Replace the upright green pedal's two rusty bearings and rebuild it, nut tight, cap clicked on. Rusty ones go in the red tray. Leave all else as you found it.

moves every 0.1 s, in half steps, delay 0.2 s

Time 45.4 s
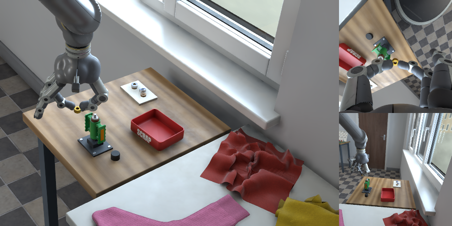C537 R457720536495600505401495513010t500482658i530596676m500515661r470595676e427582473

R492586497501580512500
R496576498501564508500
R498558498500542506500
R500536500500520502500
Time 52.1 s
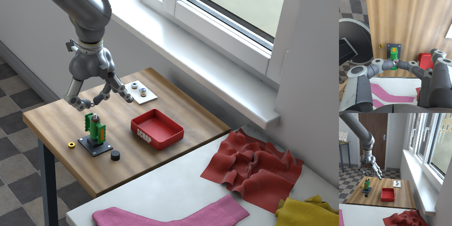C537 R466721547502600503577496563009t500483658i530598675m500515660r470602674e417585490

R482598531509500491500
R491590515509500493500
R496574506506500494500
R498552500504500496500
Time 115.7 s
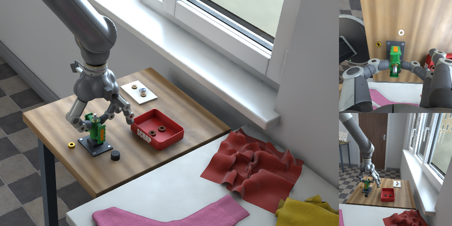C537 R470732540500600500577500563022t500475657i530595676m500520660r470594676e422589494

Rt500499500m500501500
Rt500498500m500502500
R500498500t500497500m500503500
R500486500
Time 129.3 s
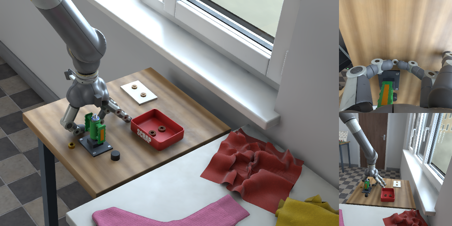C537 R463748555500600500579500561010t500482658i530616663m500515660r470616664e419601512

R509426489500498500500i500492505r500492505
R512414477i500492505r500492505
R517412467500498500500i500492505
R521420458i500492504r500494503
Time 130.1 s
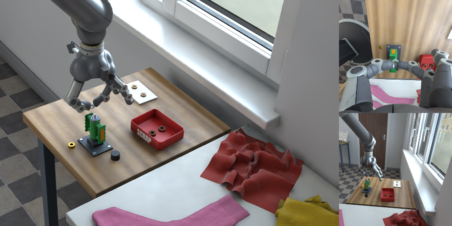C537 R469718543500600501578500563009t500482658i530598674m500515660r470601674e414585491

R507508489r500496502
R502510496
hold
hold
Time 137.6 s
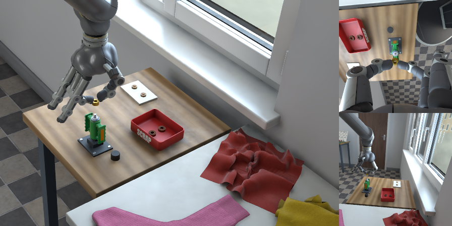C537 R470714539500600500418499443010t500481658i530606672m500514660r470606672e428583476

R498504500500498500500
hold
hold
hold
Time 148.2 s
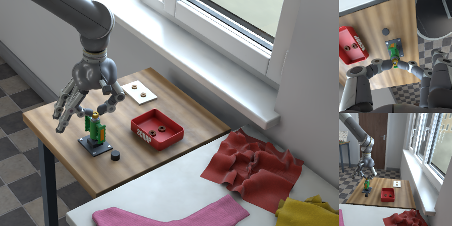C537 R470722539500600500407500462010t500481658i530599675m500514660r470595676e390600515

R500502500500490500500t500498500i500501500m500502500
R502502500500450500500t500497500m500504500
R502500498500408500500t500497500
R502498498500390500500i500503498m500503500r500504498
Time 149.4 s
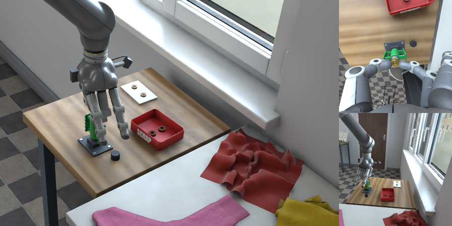C537 R470722539500600500566500425017t500479658i530622659m500519660r470623659e408588498

R502500500500388500500
R500500500500390500500i500501499
R498500500500392500500
R500500502500392500500
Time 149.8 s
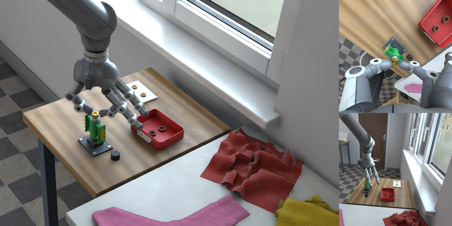C537 R471722539500600500600500501017t500479658i530624657m500519660r470624657e414586493

R500500500500392502500
R500500500500394502500
R500500500500394500500
R498500500500392500500
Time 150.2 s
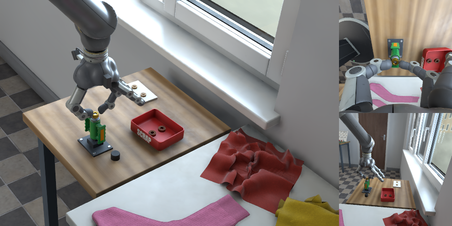C537 R471722539500600500566500575017t500479658i530624657m500519660r470624657e419586489

R498500500500392500500
R500500500500392500500
R500500500500394502500
R500500500500394502500
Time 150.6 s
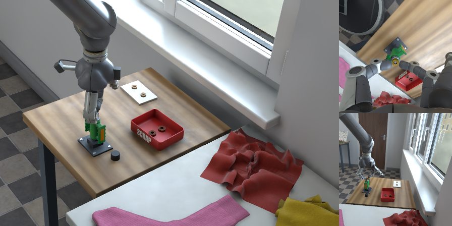C537 R470722539500600500489500599017t500479658i530624657m500519660r470624657e423585485

R500500500500392500500
R498500500500392500500
R498500498500394500500
R500500498500394500500
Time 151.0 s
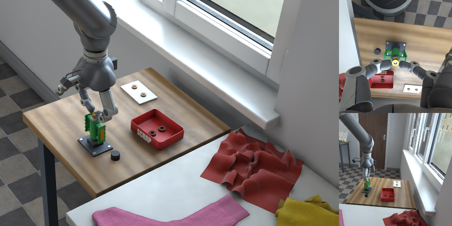C537 R470722539500600500419500559017t500479658i530624657m500519660r470624657e427585482

R500500498500392500500
R500500500500392500500
R500500500500392500500
R500500500500404502500
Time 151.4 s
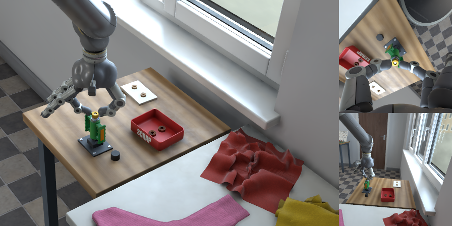C537 R470722539500600500402500481017t500479658i530624657m500519660r470624657e431585478

R500500498500444502500
R502500500500482500500
hold
hold
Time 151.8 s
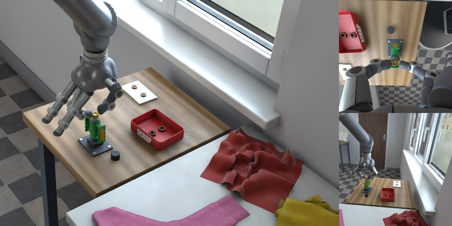C537 R470722539500600500421500438017t500479658i530624657m500519660r470624657e434586476

Rt500505500m500495500
hold
R498498500t500505500m500495500
Rt500499500m500498500
Rt500503497i500498502m500494496r500498501
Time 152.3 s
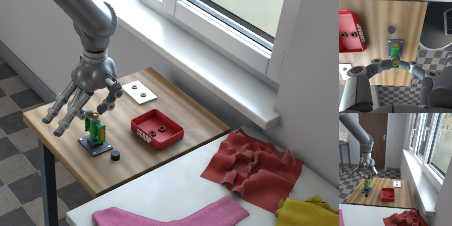C537 R470722539500600500421500439011t500482658i530624657m500516661r470624657e434586476

Rt500506495i500495504m500489493r500495504
R500500500500510500500t500510494i500493506m500486491r500493506
R500500500500548500500i500492506m500486492r500492506
R500500500500586500500i500492506m500485492r500492506
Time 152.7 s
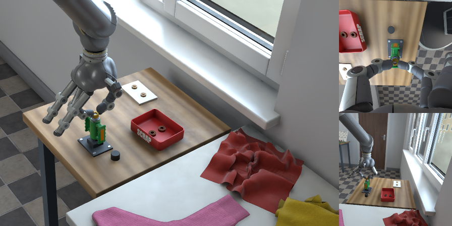C537 R470722539500600500420500440010t500481658i530622659m500514660r470621660e434586476

R500500500500602500500i500492506r500492506
R500500500500606500500t500510494i500492505r500492505
R500500500500608500500i500492505r500492505
R502500500500610500500i500492505r500492505e476498520
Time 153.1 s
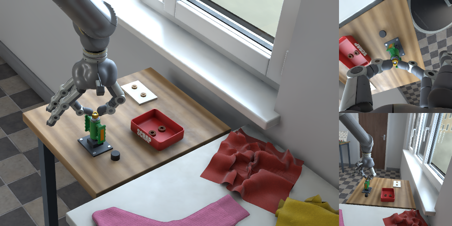C537 R470722539500600500400500500010t500482658i530612666m500515660r470612667e430585479

R502500500500608500500i500492505r500492505
R502500500500608500500i500492504r500492505
R502500500500608500500i500492504r500494503
R502500500500608500500i500493504
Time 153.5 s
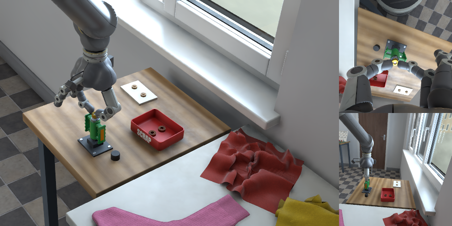C537 R470722539500600500433500574010t500482658i530603672m500515660r470602673e425585483

R502502500498608500500
R502502498498606500500t500510494r500498501
R502500498500608498500
R502502498500608498500
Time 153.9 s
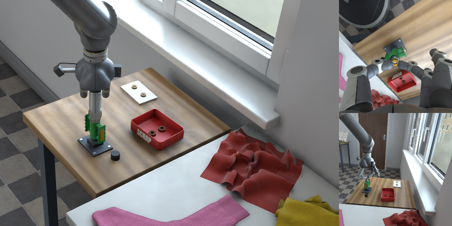C537 R470722540499600500509500600010t500482658i530595676m500515660r470597675e422585487

R502502498500608500500
R502502496500608500500
R502502496500608500500
R502502496500608500500
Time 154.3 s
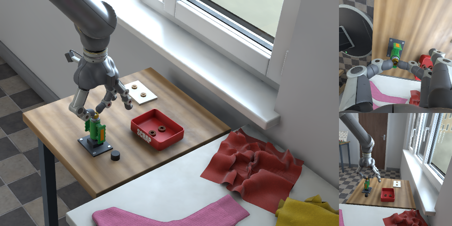C537 R470722540500600500580500560010t500482658i530595677m500515660r470596676e417586490

R500502496500608500500
R500502496500610500500
R500502496498612500500
R500502496498612500500
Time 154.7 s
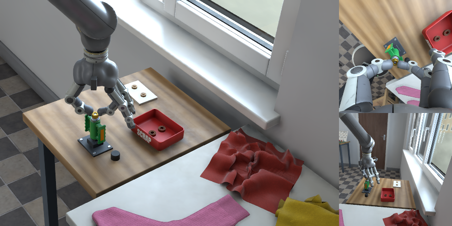C537 R470722539500600500598500481010t500482658i530595677m500515660r470596676e413587494

R498502496500612500500
R498502496500614500500
R498502498498614500500e461518535
R498502498498614500500
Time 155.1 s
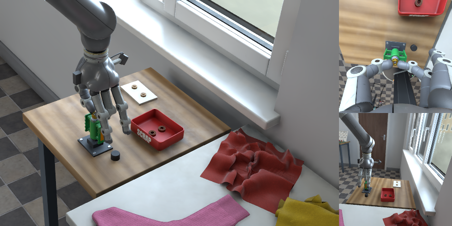C537 R470722539500600500549500413010t500482658i530595677m500514660r470596676e407589499

R498502498500614500500
R498502498500612500500
R498502500498612500500
R498502500498612500500
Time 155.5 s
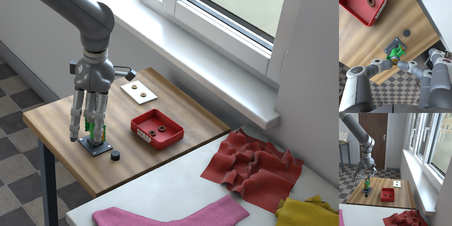C537 R470722539500600501464500407010t500482658i530595677m500514660r470596676e398593507

R500502500500602500500
R500502500500560500500
R500502500500518500500
hold
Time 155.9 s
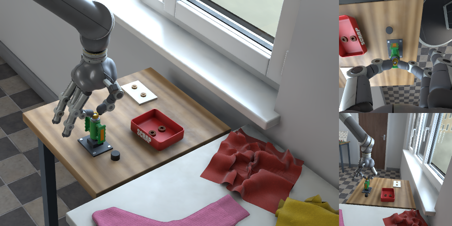C537 R470722539500600500409500459010t500482658i530595677m500514660r470596676e390600515

hold
Rt500508496m500489495r500499500
R500502500498498500500t500502499m500497499r500499500
Rt500499500m500501500r500501500
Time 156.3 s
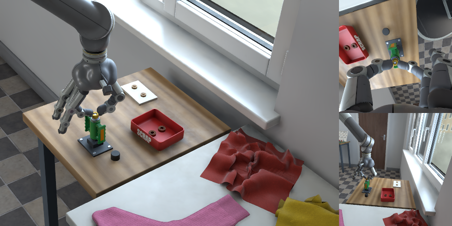C537 R470722539500600500408500461010t500482658i530595677m500514660r470596676e390600515

R500502500500490500500t500497500m500502500r500501500
R500502498500452500500t500496500m500504500
R502500498500410500500
R502498500500390502500t500497500
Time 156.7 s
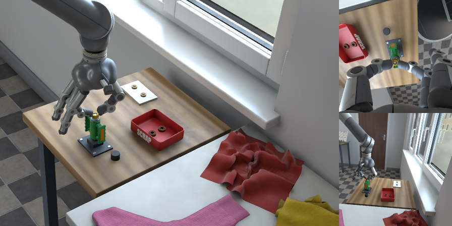C537 R470722539500600499415500447013t500480658i530595677m500516660r470596676e392599513

R502498500500386500500t500500499i500512493r500512494
R500500500502388500500i500517491r500520488
R500500500502388500500t500501500i500519489r500519487
R502500500500388500500t500501500i500517488r500511492
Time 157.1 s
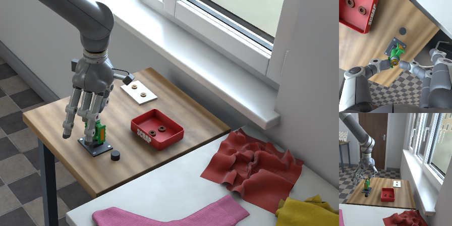C537 R470722539500600500485500401017t500478658i530604672m500518660r470606671e401592505

R502498500500388500500i500512491r500510492
R500498500500386500500i500510492r500508493
R500500500500386502500r500506495
R500500502500388502500r500504497
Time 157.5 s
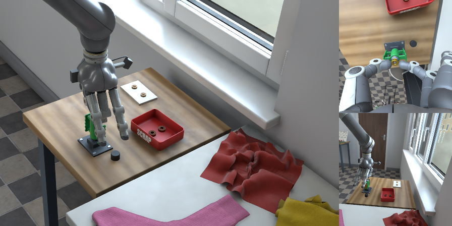C537 R470722539500600500566500425017t500479658i530622659m500518660r470621660e408588498

R502500502500388500500i500501499
R500500500500390500500
R500500500500392500500
R500500500500392500500i500502498r500501499
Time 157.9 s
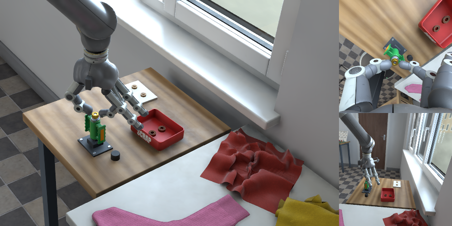C537 R470722539500600500600500501017t500479658i530624658m500518660r470624658e414587493

R500500500500392502500i500502498
R500500500500394502500
R500500500500394500500r500502498
R498500500500392500500i500503497
